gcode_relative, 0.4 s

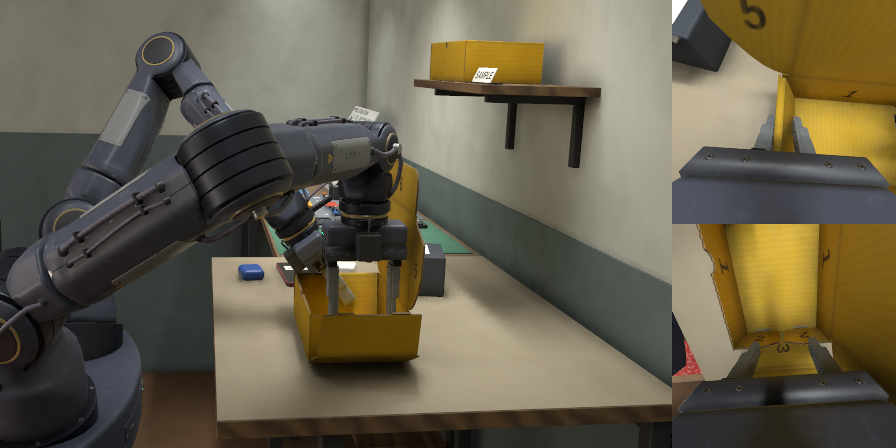R 488 -82 78, 2 1 -100, 100 1 2, 69. L 498 127 40, 59 -2 -81, -1 -100 1, 24. Base. Camera 288 -1143 404, 15 97 -19, 99 -14 3

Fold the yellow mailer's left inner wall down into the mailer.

T1 G91 G1 X0.0 Y0.0 Z0.0 A0.0 B0.0 C0.0 S70.3
T2 G91 G1 X-0.2 Y0.7 Z-1.1 A0.0 B0.0 C0.0 S0.0
